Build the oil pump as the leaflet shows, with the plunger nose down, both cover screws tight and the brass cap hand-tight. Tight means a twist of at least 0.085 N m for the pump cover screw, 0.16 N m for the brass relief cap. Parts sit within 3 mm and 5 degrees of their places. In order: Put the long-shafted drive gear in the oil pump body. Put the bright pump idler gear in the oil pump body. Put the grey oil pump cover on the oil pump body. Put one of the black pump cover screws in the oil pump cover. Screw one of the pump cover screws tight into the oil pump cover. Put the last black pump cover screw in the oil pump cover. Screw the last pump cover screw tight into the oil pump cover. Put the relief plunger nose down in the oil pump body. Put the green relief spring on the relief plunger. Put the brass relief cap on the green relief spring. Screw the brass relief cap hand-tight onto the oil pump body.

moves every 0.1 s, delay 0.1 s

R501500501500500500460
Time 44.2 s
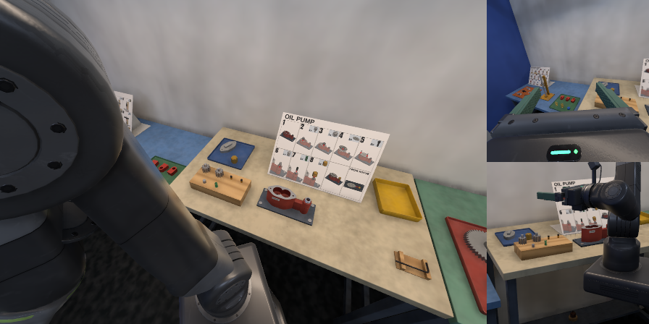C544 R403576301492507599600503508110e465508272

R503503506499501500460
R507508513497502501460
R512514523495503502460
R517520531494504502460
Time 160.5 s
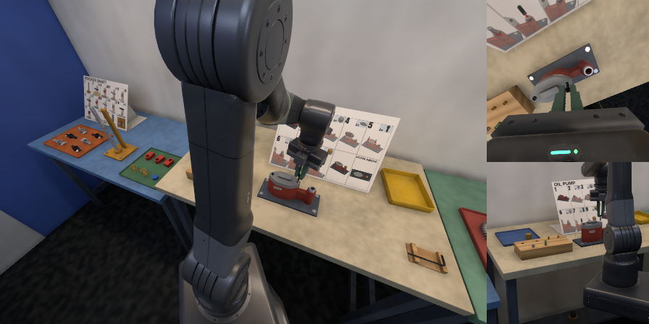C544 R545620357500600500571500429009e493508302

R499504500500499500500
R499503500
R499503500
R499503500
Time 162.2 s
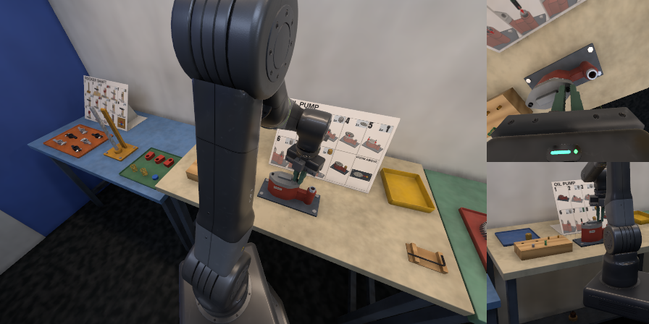C544 R545627357500600500571500430009e495509306

R500500500500546500500
R500500499500555500500
R500500499500556500500
R500500499500557500500
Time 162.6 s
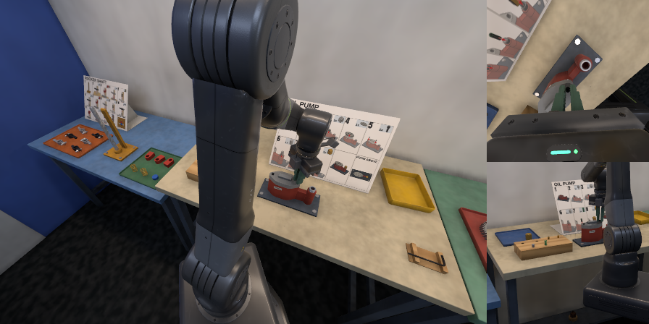C544 R545627357500600500526500403009e495509306

R500500499500557500500
R500500499500556500500
R500500499499556500500
R500500499499556500500
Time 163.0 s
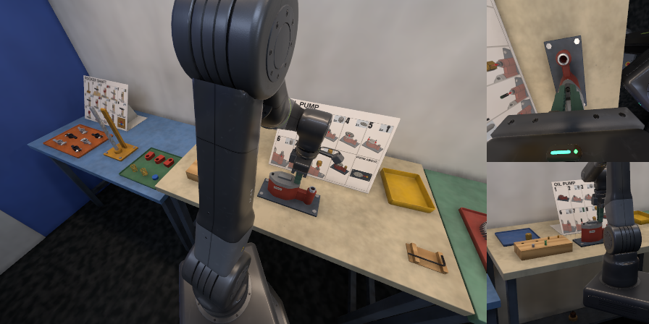C544 R545627357500600501446500416009e495509305

R500500499500556500500
R500500498500556499500
R499500498500556500500
R499500498500556500500
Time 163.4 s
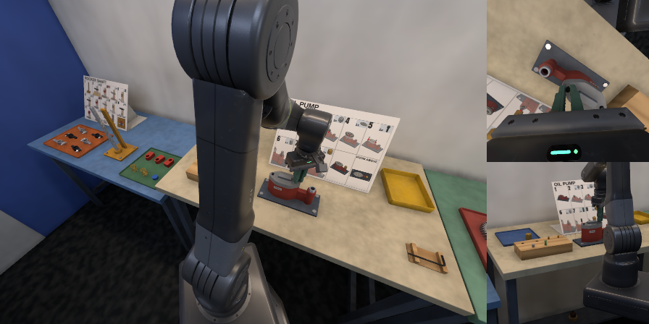C544 R545627357500600501400500494009e495509305

R499500498499556500500
R499500498499555500500
R499500498500555500500
R499500498500556500500
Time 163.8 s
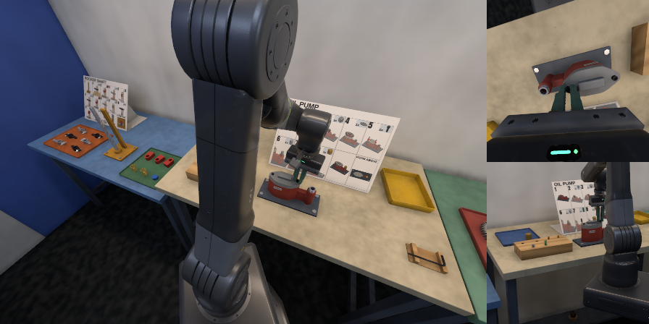C544 R545627357500600500428500570009e495509305

R499500499500556501500
R499500499500556501500
R499500499500556500500
R499500499500555500500
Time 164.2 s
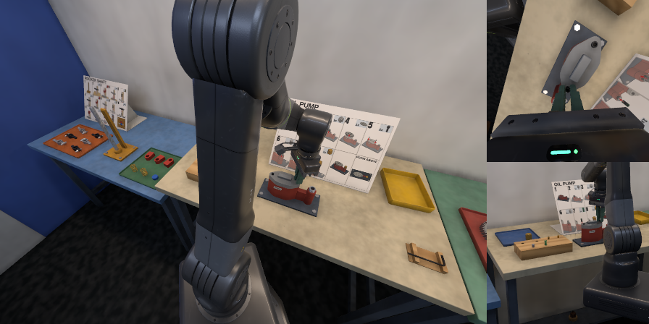C544 R545627357500600500493500600009e495509306

R499500499500555500500
R499500499500556500500
R499500499500556500500
R499500499500556500500
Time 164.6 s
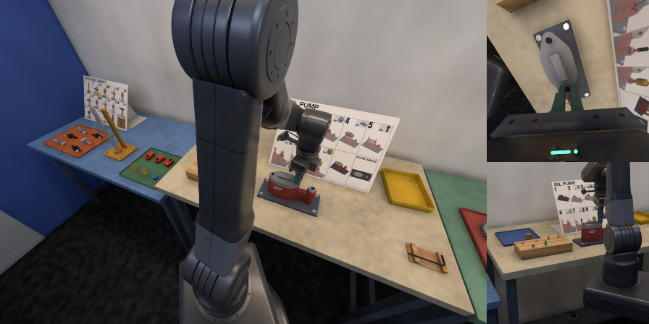C544 R545627357500600500569500573009e495509306

R499500500500556500500
R499500500500556500500
R499500500500552500500
R499500500500532500500
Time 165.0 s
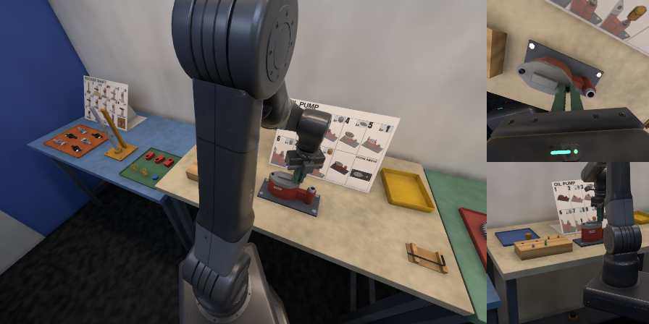C544 R545627357500600500599500488009e495509306

R499500500500512500500
hold
hold
R499500500500499500505
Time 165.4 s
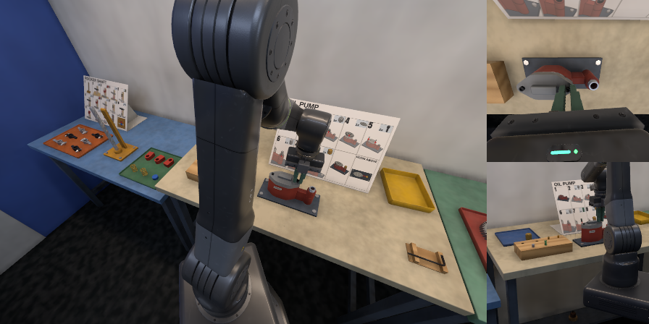C544 R545627357500600500595500469009e495509306

hold
hold
hold
R500500499500496500500
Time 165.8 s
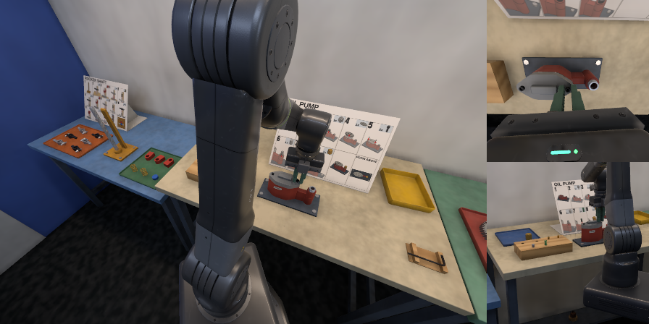C544 R545627357500600500595500470014e495509306

R500500499500477500500
R499499499500457500500
R499499500500447500500
R499499500500444500500
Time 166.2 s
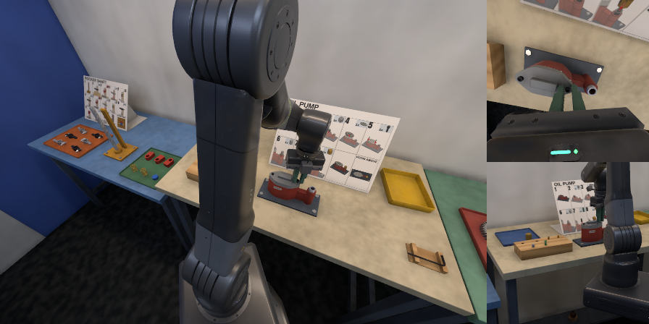C544 R545627357500600500599500512014e495509306

R499500500500444500500
R499500499500444500500
R500500499500444500500
R500499500500444500500
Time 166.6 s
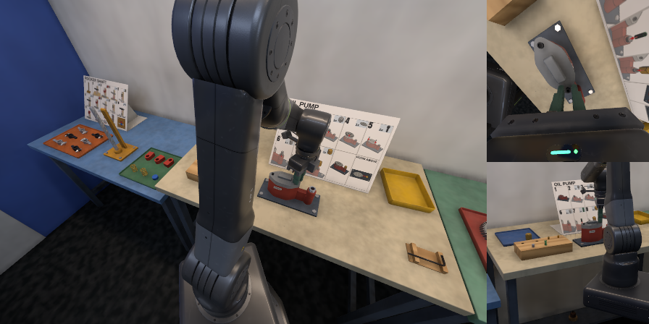C544 R545627357500600500566500575014e495509306

R499499500500445500500
R499500500500445500500
R499500499500444500500
R499500499500444500500
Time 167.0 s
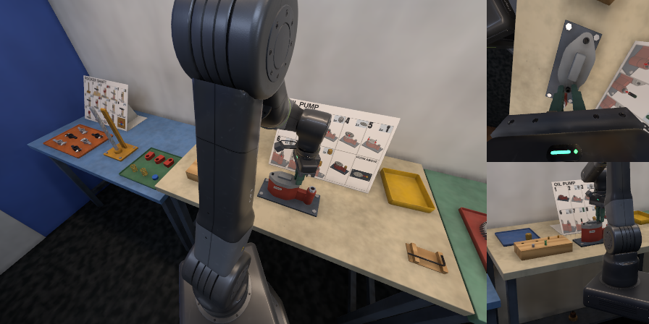C544 R545627357500600500479500598014e495509306

R499499499500444500500
R499499500500444500500
R499499500500444500500
R499500500500444500500
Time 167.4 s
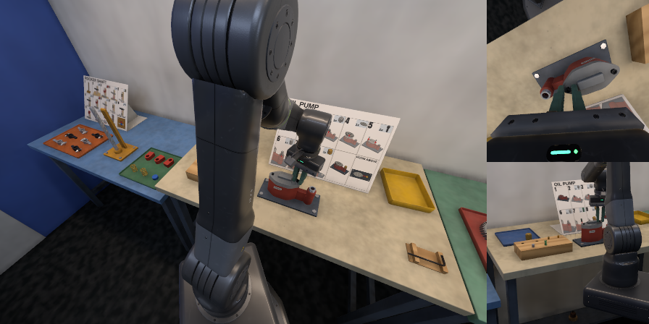C544 R545627357500600500419500559014e495509306

R500500499500445500500
R500500499500445500500
R499499500500444500500
R499499500500444499500
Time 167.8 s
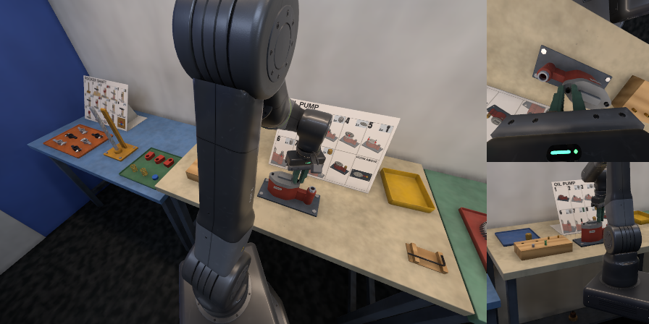C544 R545627357499600500405499470014e495509306

R499500500500444499500
R499500499500444500500
R500500499500444500500
R500499500500445500500
